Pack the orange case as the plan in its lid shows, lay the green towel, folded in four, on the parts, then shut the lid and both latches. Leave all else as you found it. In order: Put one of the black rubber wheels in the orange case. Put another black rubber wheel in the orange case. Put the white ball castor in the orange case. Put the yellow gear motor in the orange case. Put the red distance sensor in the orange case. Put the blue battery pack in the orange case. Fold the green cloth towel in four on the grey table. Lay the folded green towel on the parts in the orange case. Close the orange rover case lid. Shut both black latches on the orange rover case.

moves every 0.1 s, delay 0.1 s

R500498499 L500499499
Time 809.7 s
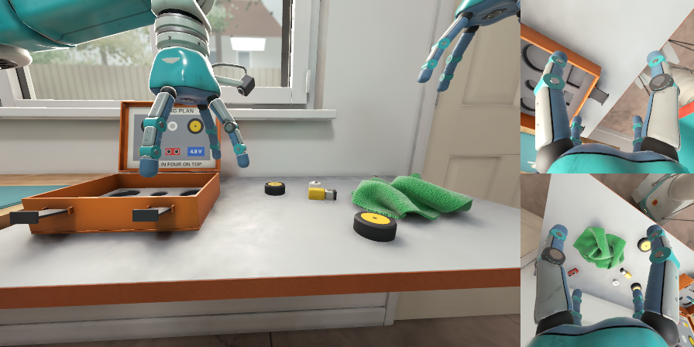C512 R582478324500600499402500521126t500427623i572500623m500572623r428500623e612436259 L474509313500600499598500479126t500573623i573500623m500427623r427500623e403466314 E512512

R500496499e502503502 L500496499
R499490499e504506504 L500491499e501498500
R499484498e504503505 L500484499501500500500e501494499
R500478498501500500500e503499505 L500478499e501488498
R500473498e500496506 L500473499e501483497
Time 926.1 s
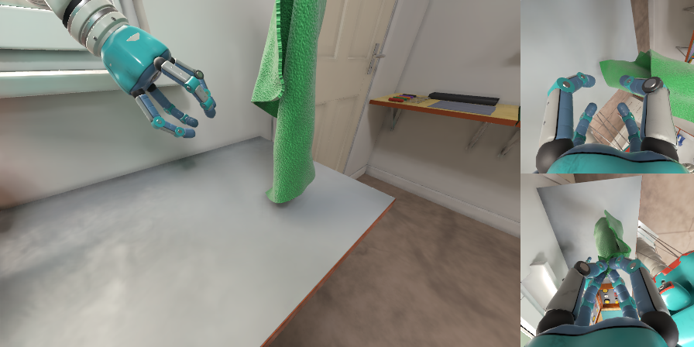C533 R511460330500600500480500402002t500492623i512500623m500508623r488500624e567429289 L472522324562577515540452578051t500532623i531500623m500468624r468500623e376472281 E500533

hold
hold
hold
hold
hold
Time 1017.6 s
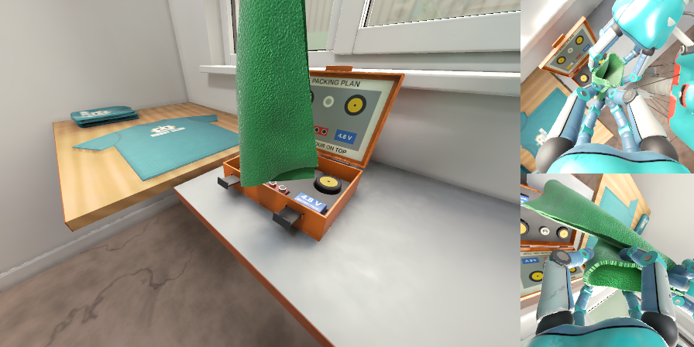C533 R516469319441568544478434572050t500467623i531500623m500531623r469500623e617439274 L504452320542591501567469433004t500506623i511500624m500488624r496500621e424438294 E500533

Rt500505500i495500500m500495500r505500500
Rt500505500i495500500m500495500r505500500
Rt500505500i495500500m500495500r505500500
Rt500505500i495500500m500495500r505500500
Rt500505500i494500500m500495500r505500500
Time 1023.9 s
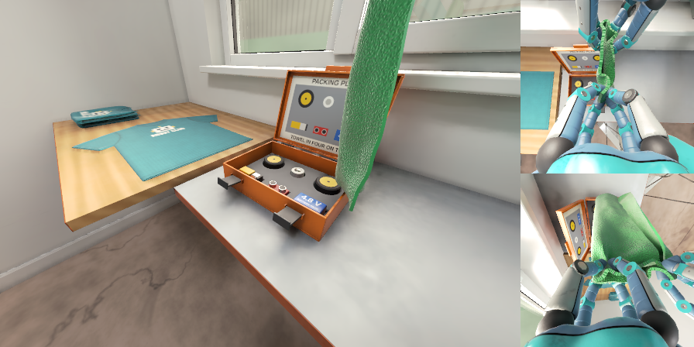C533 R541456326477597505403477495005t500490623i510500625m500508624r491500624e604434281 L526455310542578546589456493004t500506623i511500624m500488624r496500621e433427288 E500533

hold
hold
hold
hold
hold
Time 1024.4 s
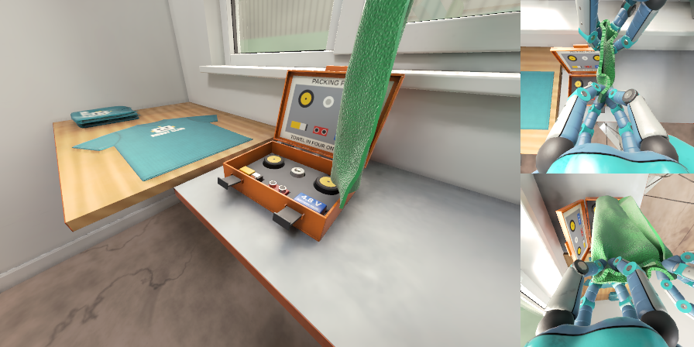C533 R541456326477597505403477495005t500490623i510500625m500508624r491500624e604434281 L526455310542578546589456493004t500506623i511500624m500488624r496500621e433427288 E500533

hold
hold
hold
hold
hold
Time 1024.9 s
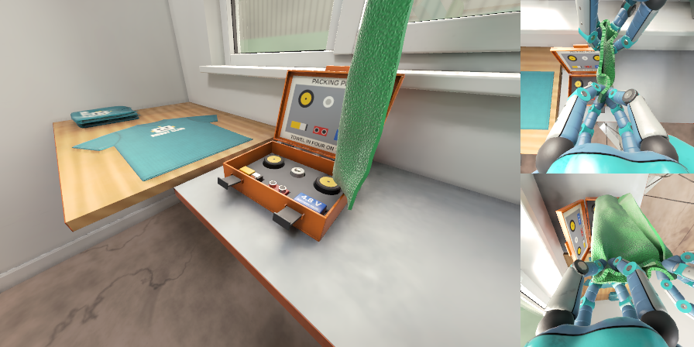C533 R541456326477597505403477495005t500490623i510500625m500508624r491500624e604434281 L526455310542578546589456493004t500506623i511500624m500488624r496500621e433427288 E500533

hold
hold
hold
hold
hold
hold
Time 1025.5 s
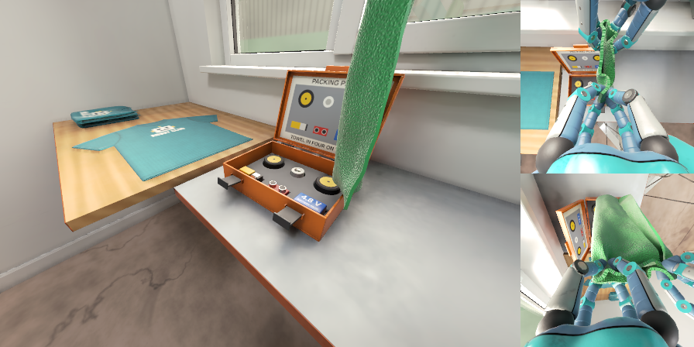C533 R541456326477597505403477495005t500490623i510500625m500508624r491500624e604434281 L526455310542578546589456493004t500506623i511500624m500488624r496500621e433427288 E500533

hold
hold
R499499504 L497501502
R496500508 L494502506
R495502510 L493503509
R495503510 L493503509
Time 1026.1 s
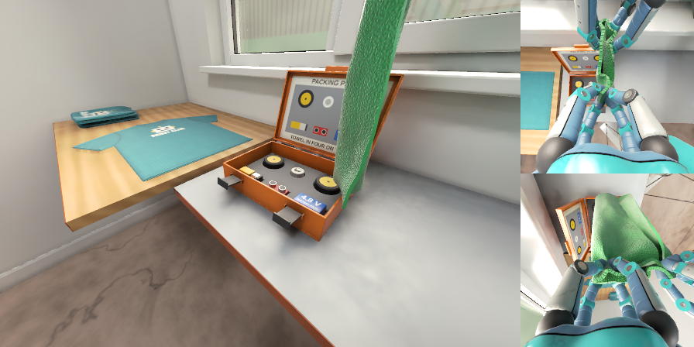C533 R540456328477597505403477495005t500490623i510500625m500508624r491500624e603434282 L525455311542578546589456493004t500506623i511500624m500488624r496500621e432428289 E500533

R496504510 L493503508
R495504509 L493504508
R495505510 L493506508
R495506510 L493506508
R496508510 L494508508
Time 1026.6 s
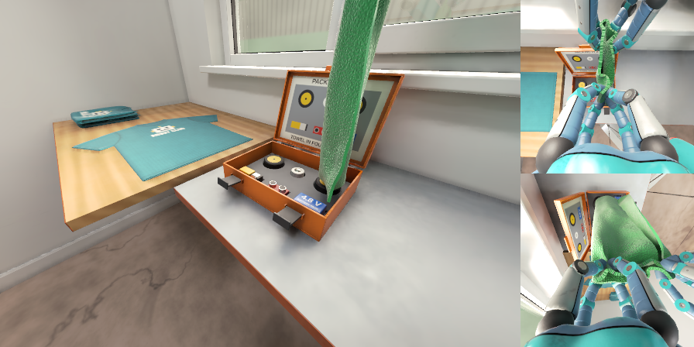C533 R537459333477597505403477495005t500490623i510500625m500508624r491500624e599436285 L523458316542578546589456493004t500506623i511500624m500488624r496500621e430431290 E500533

R496510509 L494510507
R497513506 L495513505
R498515503e503505501 L496516502
R498516503 L495517501
R496515504 L494515502
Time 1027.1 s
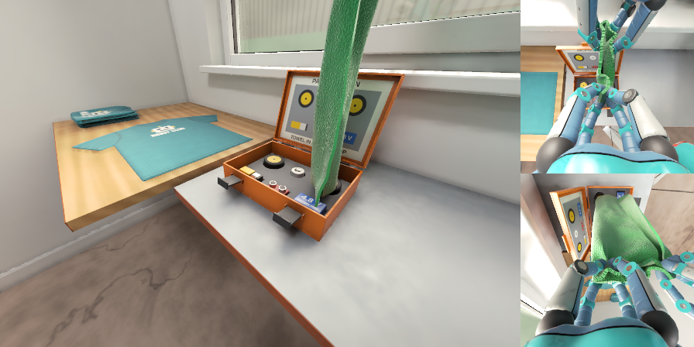C533 R535466336477597505403477495005t500490623i510500625m500508624r491500624e598438287 L520465320542578546589456493004t500506623i511500624m500488624r496500621e427435292 E500533

R494513506 L492513505
R493510507 L491511506
R496505505 L493506503
hold
hold
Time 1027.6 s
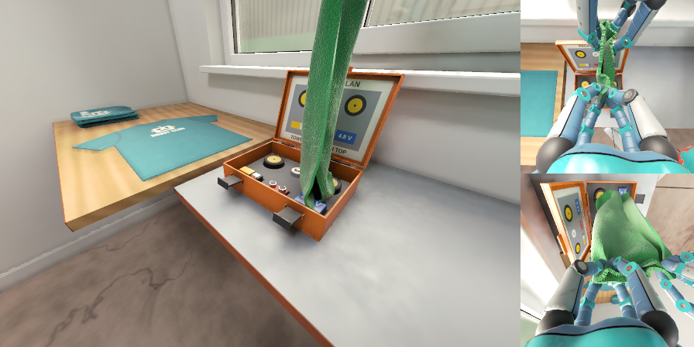C533 R532472339477597505403477495005t500490623i510500625m500508624r491500624e596441289 L517471323542578546589456493004t500506623i511500624m500488624r496500621e424438294 E500533

hold
hold
hold
L499499498
hold
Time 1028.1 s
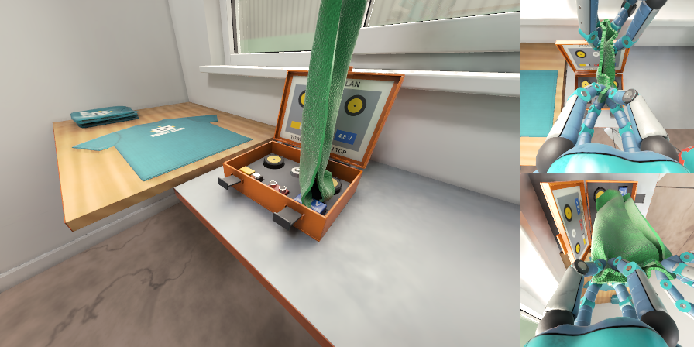C533 R532472339477597505403477495005t500490623i510500625m500508624r491500624e596441289 L517471323542578546589456493004t500506623i511500624m500488624r496500621e423438294 E500533

hold
hold
hold
hold
hold
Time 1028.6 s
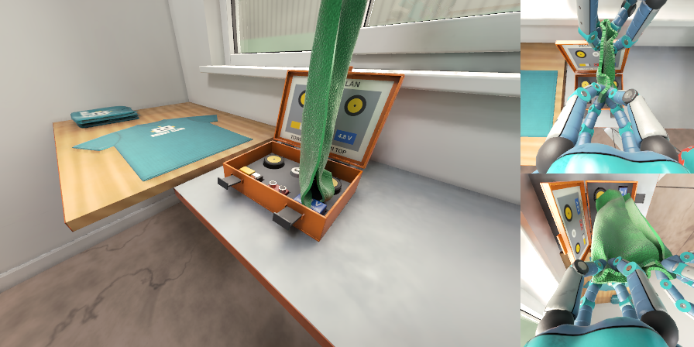C533 R532472339477597505403477495005t500490623i510500625m500508624r491500624e596441289 L517471323542578546589456493004t500506623i511500624m500488624r496500621e423438294 E500533

hold
hold
R495504505501500500500 L493504503499500501500
R489509510 L487510508
R484515514502501501500 L482516513
R482519516 L480521515499500501500
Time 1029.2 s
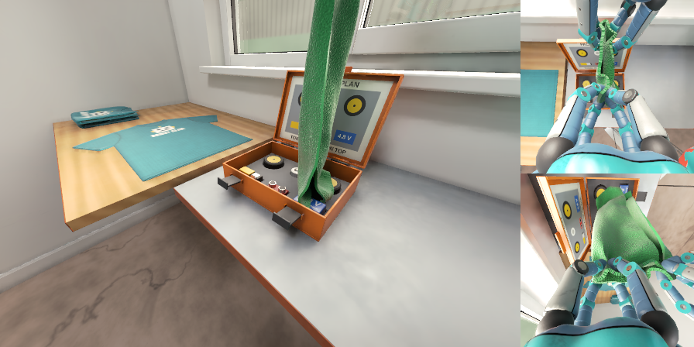C533 R530475341477597506403477494005t500490623i510500625m500508624r491500624e593443291 L515473325542578546590456493004t500506623i511500624m500488624r496500621e421440295 E500533

R481525517503501501500 L479526515
R480529517 L478530516499500501500
R480531518503501501500e482513509 L477532517
R480532518503501501500 L477533516499500502500
R480531517504501501500 L478533516
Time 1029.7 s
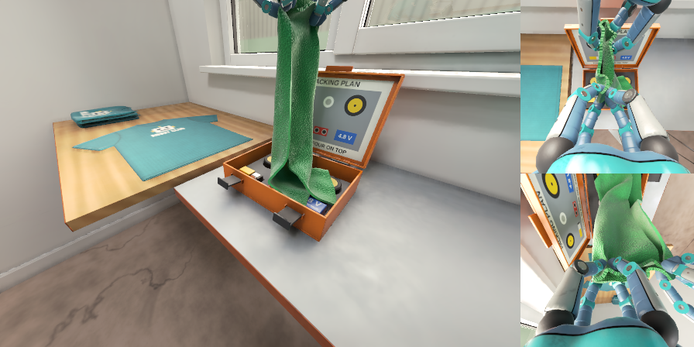C533 R519489350476597509403476494005t500490623i510500625m500508624r491500624e584449296 L505488334541579545590457493004t500506623i511500624m500488624r496500621e412450296 E500533

R480531517 L478532516499499501500
R480531518503501501500 L478532516499499501500
R480531518503501501500 L478532516499500501500e486515498
R481531517503501501500 L478532516499500501500e487516498
R482529516503501501500 L479531515499500501500
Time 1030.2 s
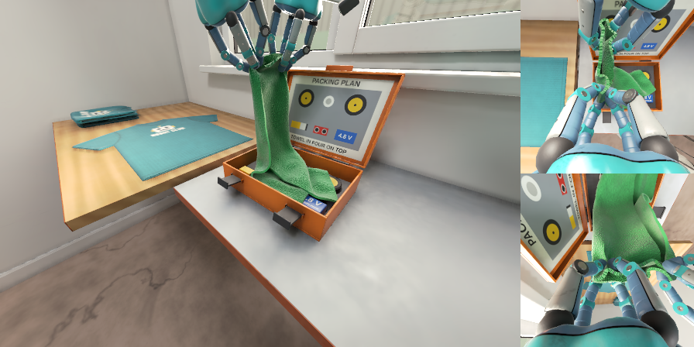C533 R508506359475596513403475494005t500490623i510500625m500508624r491500624e572459300 L494505343540580544591458494004t500506623i511500624m500488624r496500621e404459296 E500533

R485522513503501501500 L482525512499500501500
R490516510 L487517508
R496507505 L493508504
hold
hold
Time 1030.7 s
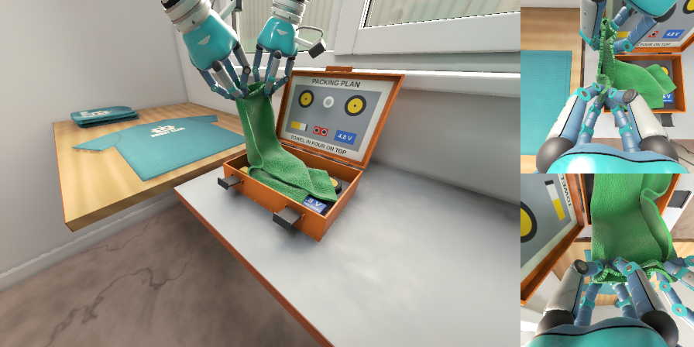C533 R501518365474595516403475493005t500490623i510500625m500508624r491500624e562466300 L487517349540581543591458494004t500506623i511500624m500488624r496500621e400466295 E500533

hold
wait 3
R505490497 L503491494499500501500
R511481492 L508482490
R517471487500501500500 L514473485498500500500
R521465483 L518466481
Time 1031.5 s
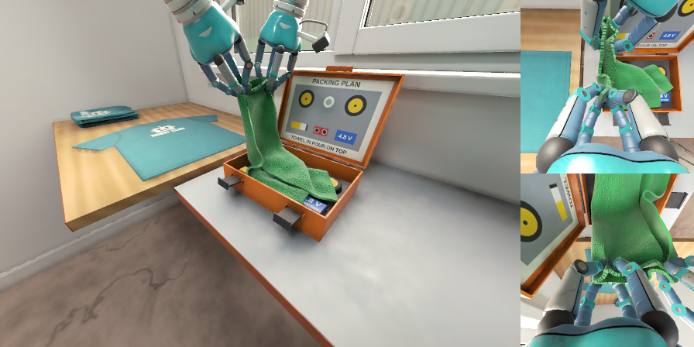C533 R503514363474595516403475493005t500490623i510500625m500508624r491500624e566464300 L489514347540581543591458495004t500506623i511500624m500488624r496500621e401464295 E500533

R522461482499500500500e531476494 L519464480498501500500
R523461482e528476493 L520463480497501500500
R522461482499500500500e525478492 L520463479497501499500
R522461481498501500500 L520462479
R523461481498501500500 L520463479497501500500
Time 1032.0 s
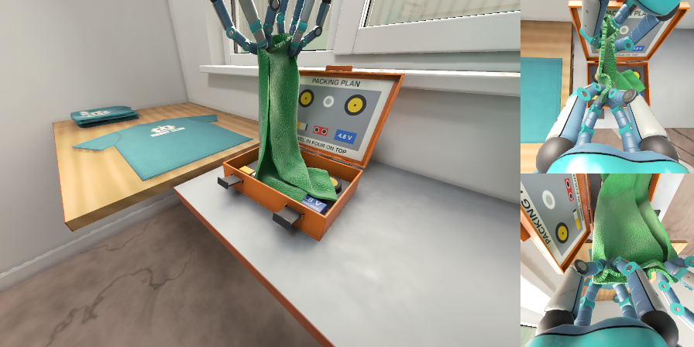C533 R514495354475596515403476493005t500490623i510500625m500508624r491500624e581452297 L499495338542582540590456495004t500506623i511500624m500488624r496500621e408454296 E500533

R524462480 L521464479496501500500
R525464479499500500500 L522465478497501499500
R527466478498500500500 L524467475497501499500
R528468476498500500500 L525470474497501499500
R530471475498500500500e526485482 L527472473497501499500e524480495
